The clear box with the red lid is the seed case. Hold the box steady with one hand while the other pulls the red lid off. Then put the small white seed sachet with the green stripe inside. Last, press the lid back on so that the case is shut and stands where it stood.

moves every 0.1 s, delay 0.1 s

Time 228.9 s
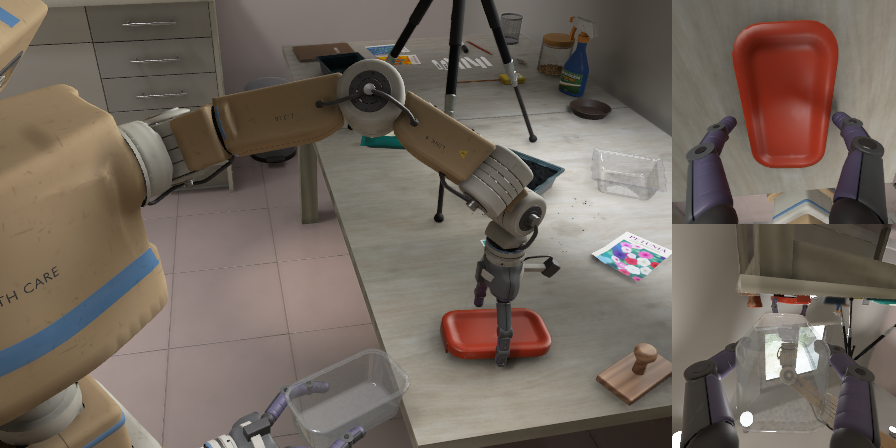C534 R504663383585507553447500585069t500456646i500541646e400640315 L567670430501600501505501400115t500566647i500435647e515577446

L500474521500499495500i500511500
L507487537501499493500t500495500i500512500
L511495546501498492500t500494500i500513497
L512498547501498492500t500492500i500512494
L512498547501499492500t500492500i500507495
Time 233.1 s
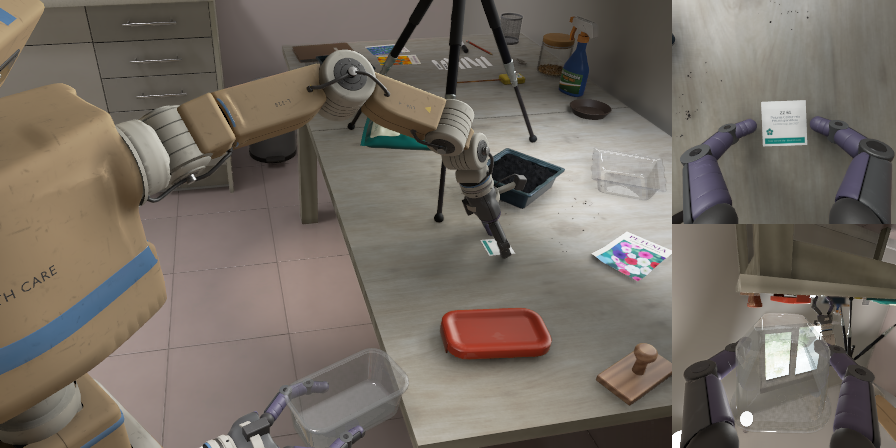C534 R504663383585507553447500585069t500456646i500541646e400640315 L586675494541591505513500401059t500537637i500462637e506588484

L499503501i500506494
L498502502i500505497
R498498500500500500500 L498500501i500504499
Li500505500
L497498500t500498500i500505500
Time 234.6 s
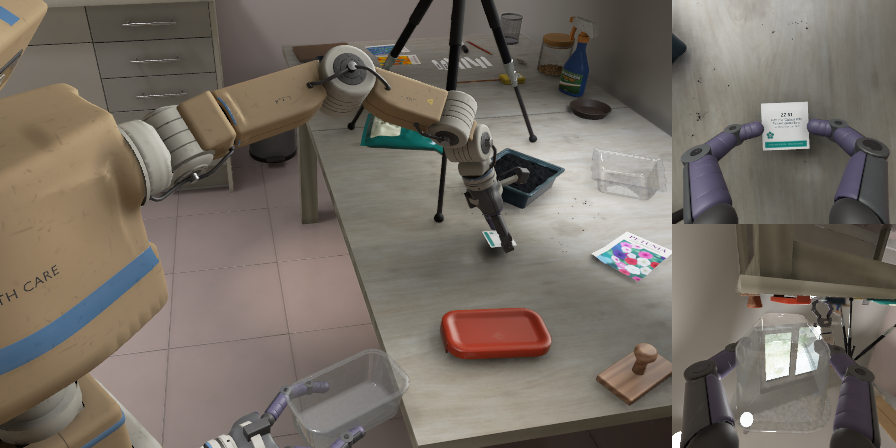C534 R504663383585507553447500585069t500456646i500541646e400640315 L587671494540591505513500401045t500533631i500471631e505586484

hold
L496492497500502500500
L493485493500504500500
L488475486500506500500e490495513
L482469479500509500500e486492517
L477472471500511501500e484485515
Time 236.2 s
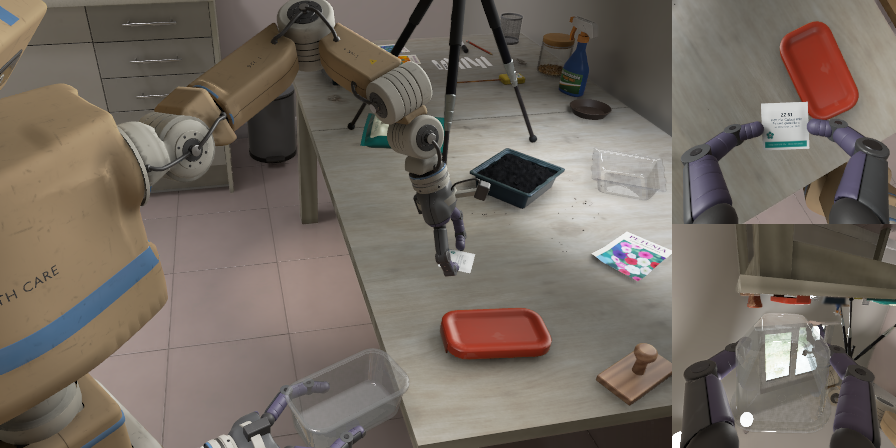C534 R504663383585507553447500585069t500456646i500541646e400640315 L554651449537592486464501407045t500533631i500471631e492570495

L468489457499513501500
L468490457500512501500
L468490457500512501500
L468491455499513502500
L468493456499513502500
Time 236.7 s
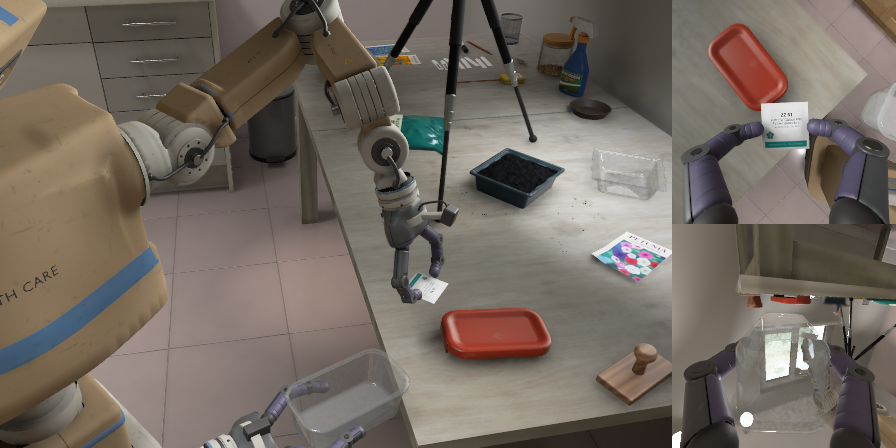C534 R504663383585507553447500585069t500456646i500541646e400640315 L538647426532592479444501417045t500533631i500471631e495564487

L468496456499513501500e510485470
L468497457499512501500e510487467
L468499456499512501500
L467500455499513501500
L469502458499513502500e507493461
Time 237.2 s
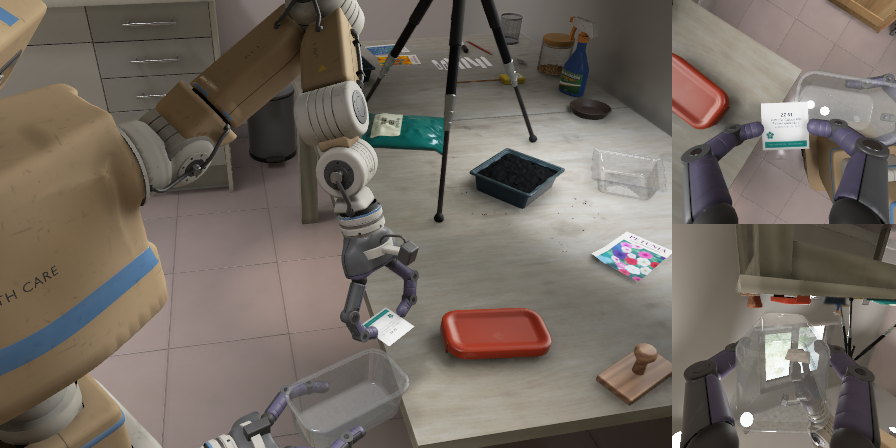C534 R504663383585507553447500585069t500456646i500541646e400640315 L521645402525593472427500432045t500533631i500471631e499553469

L472505462499511502500e512504466
L480506473499508501500e513511476
L488505484499505500500e510511486
L493502493499503500500e507509495
L496500497e505507499
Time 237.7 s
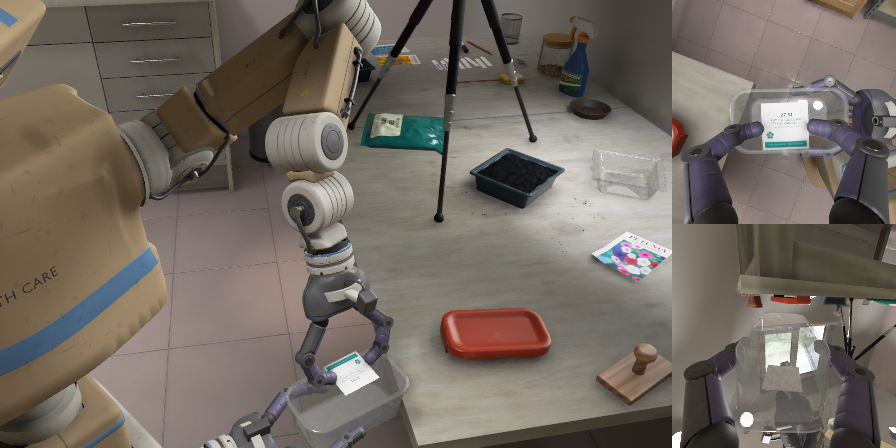C534 R504663383585507553447500585069t500456646i500541646e400640315 L509648385519593468416498446045t500533631i500471631e504553453

Le504505500
L499499499
hold
hold
hold
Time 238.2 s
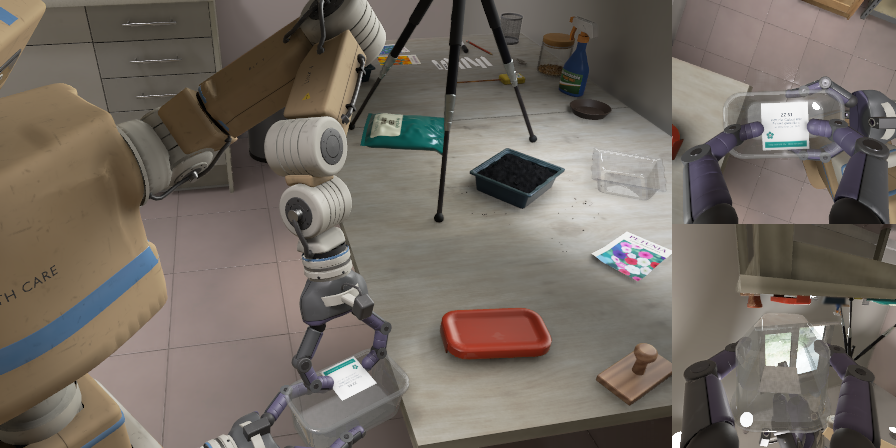C534 R504663383585507553447500585069t500456646i500541646e400639315 L508649384518593467415498447045t500533631i500471631e505555453

hold
hold
L499499501
L500500501
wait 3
L498503500
L498510500
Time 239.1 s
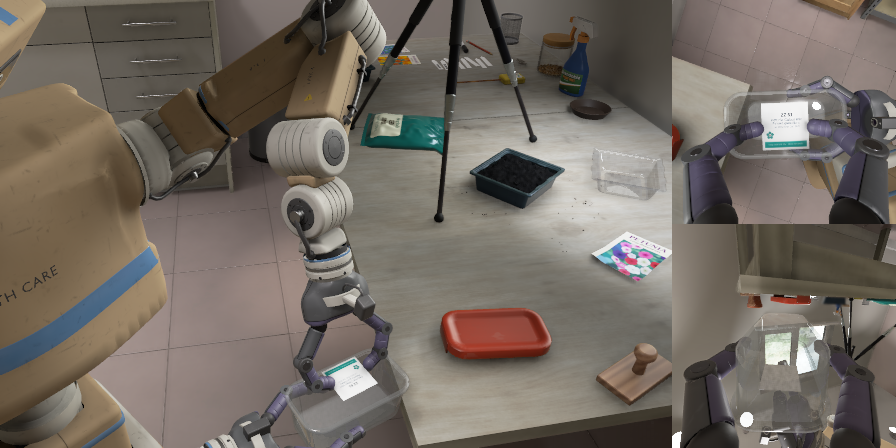C534 R504663383585507553447500585069t500456646i500541646e400639315 L509649384518593467415498447045t500533631i500471631e505555453

L498517500
L498522499
L498524499
L498523500
L498516501
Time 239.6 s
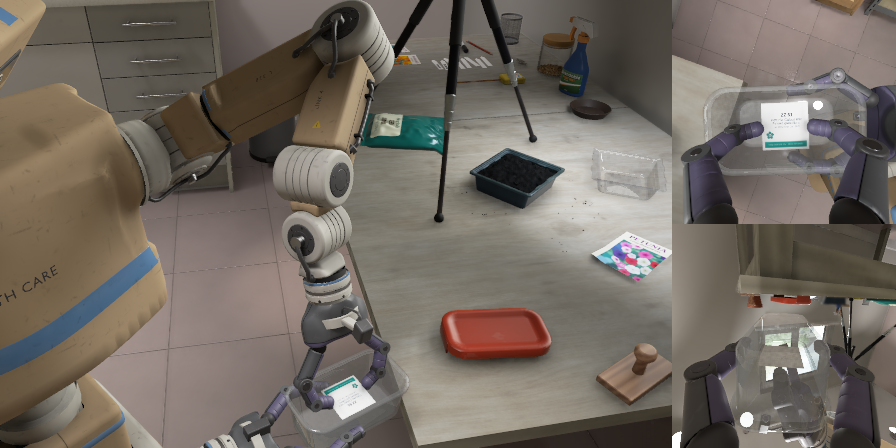C534 R504663383585507553447500585069t500456646i500541646e400639315 L509659384518593467415498447045t500533631i500471631e509561448

L498510500
L499508500
L499507500
hold
hold
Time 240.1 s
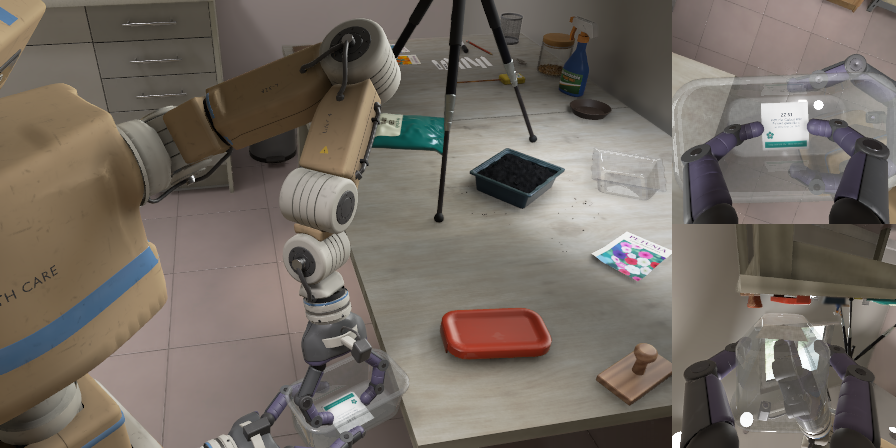C534 R504663383585507553447500585069t500456646i500541646e400639315 L508667384518593467415498447045t500533631i500471631e511565446

hold
hold
Lt500497499i500504500
L499497500t500499500i500501500
L499496500t500501502i500499500
L498495500t500504505i500497500
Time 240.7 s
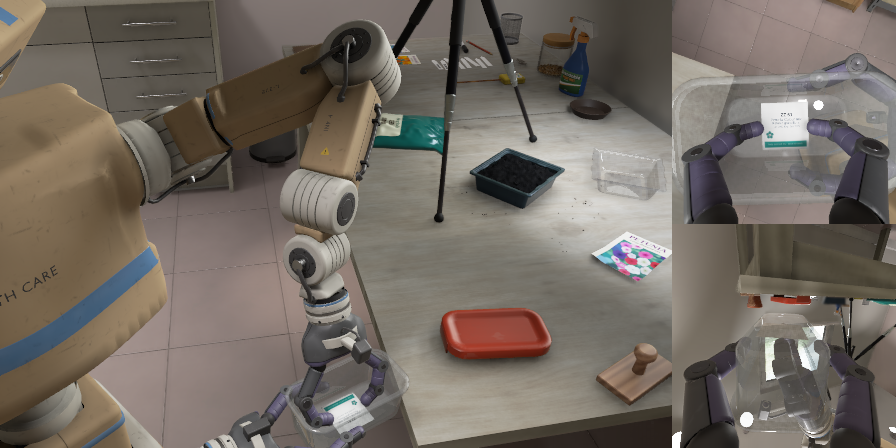C534 R504663383585507553447500585069t500456646i500541646e400639315 L508667384518593467415498447045t500533631i500471631e511565446

L498494500t500506507i500494503
L499492500t500512512i500482515
L499488500t500520510i500476514
L499483500t500529507i500470511
L499475500t500523502
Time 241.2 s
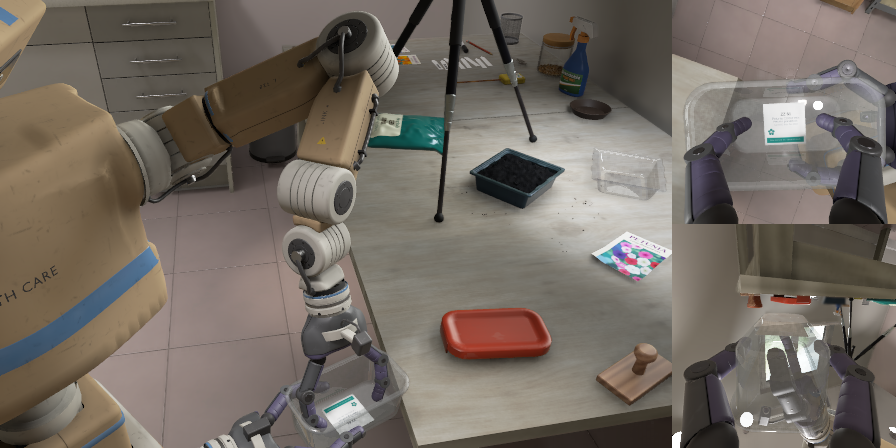C534 R504663383585507553447500585069t500456646i500541646e400639315 L508662384518593467415498447083t500550645i500450645e510563447

L499467500501499501500t500515500i500484501
L500462501502494502500t500511499i500487499e488481511
L503464503502488504500t500508499
L514475511503485505500t500507498i500493498
L525486519504484505500t500500499i500499499
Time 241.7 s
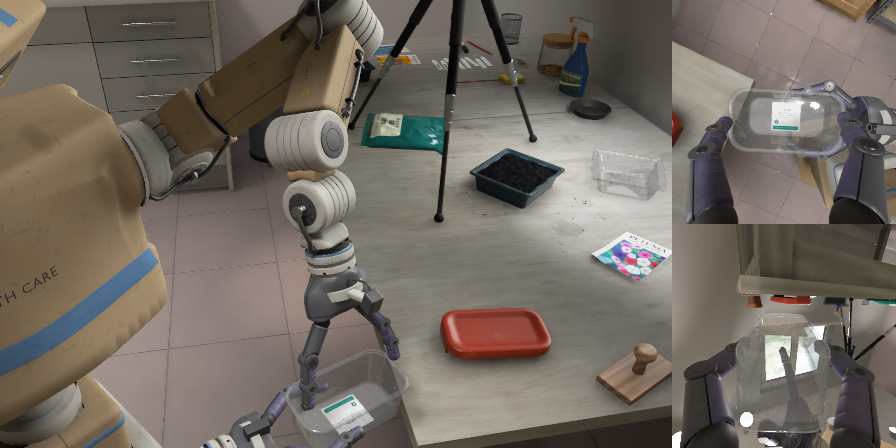C534 R504663383585507553447500585069t500456646i500541646e400640315 L510646385518594471422496437126t500573646i500429647e504554453

R499498500 L533494526504483506500t500497500i500501500
L536498529503483505500
L537499530504483505500
L537499530504483505500i500501500
L536502530504483505500
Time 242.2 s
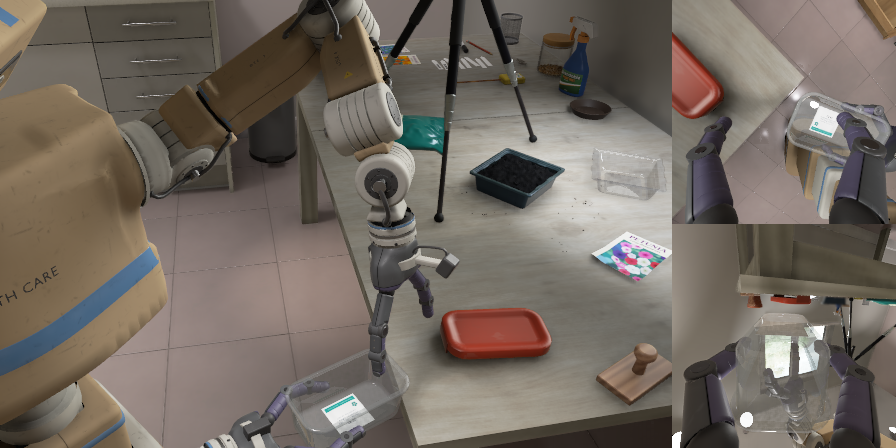C534 R504663383585507553447500585069t500456646i500541646e400640315 L530644400514597483447493416125t500571646i500429647e504556461

L536506530504483505500
L536511529504482505500e509512494
L535515528504482504500e511514489
L535517528504483504500e512515484
L534517528504483505500
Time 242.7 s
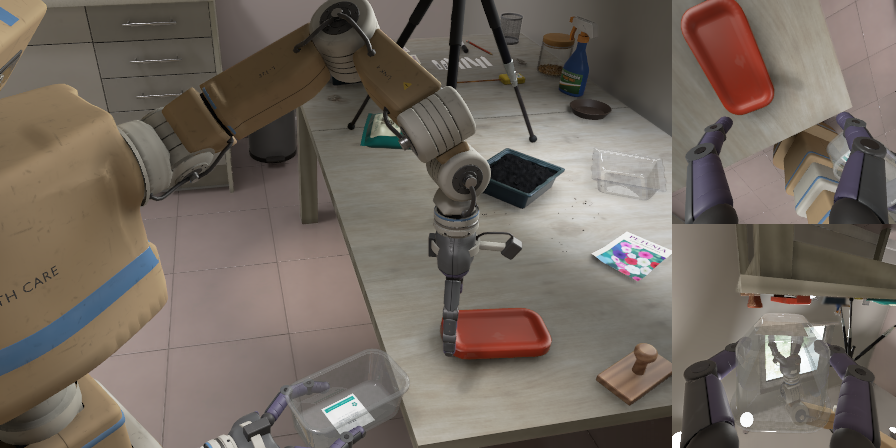C534 R504663383585507553447500585069t500456646i500541646e400639315 L548649415508599492475494403124t500570646i500430646e507561460

L533517526504484504500
L529515523503486503500
L520509517502490502500
L511504509501494501500
L504501505501497500500
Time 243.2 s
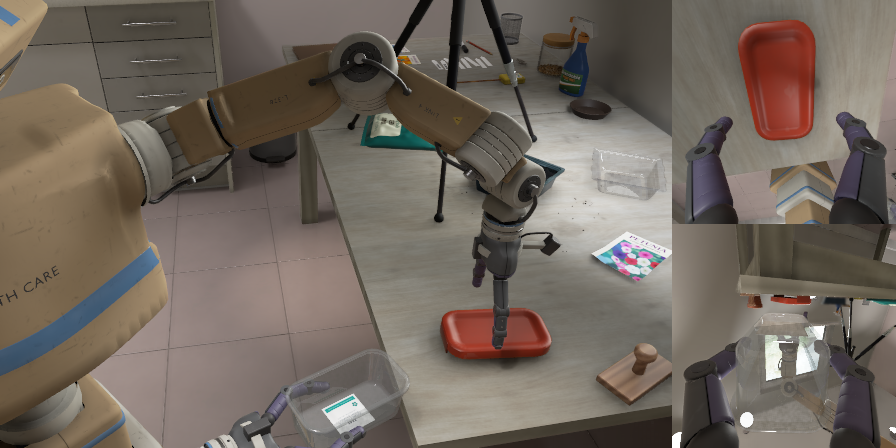C534 R504663383585507553447500585069t500456646i500541646e400639315 L565658429500600499502499400124t500570646i500430646e513570450

L501500502
hold
L499498500500499500500
hold
hold
